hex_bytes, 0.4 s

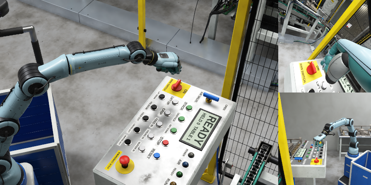R 134 1335 1403, 26 96 8, 92 -27 30, 0, tips 25 52 95, 20 57 148, 7 52 89, -12 48 79, -26 46 71. Camera 2406, -1 72 69, 100 2 0

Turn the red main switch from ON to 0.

7FC5EE626800800800FFF800800800800800800800800800800800800800800800
